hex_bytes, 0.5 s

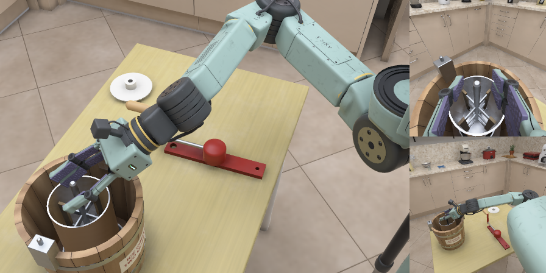R -228 651 456, -80 49 -35, -40 -1 92, 52. Base. Camera 887, 0 75 66, 100 0 0

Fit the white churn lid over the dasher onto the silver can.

8C5B295147E46C98AB909800800800
